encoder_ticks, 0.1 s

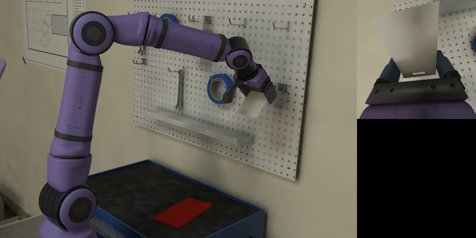R joints -2 5 -28 99 32 41 -43, 806 -268 460, 69 2 -73, -1 100 1, 79. Camera -323 -1103 741, 66 71 -26, 74 -68 3
2030,2101,1732,3175,2410,2513,1555,79

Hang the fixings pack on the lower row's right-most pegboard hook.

2030,2110,1731,3161,2406,2525,1562,73
